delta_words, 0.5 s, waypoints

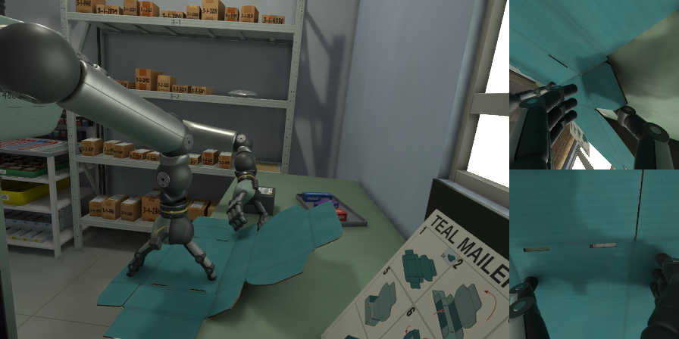R -158 413 650, 1 100 0, -99 1 10, 126, tips 0 -91 134, 23 90 135, 0 89 136, -23 90 136. L 14 371 867, 13 62 -78, 85 33 40, 52, tips 0 36 145, 23 -34 147, 0 -34 147, -23 -34 147. Base. Camera 1218, 2 23 97, 100 -7 0

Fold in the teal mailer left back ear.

R left 1 down 8 near 1 tipleft 2t500504503i500497502m500498502r500497501 L left 24 up 2 away 13 tipaway 13 cw 7 tipright 1 close 38t500473492i500515497m500515497r500515497 B500500500
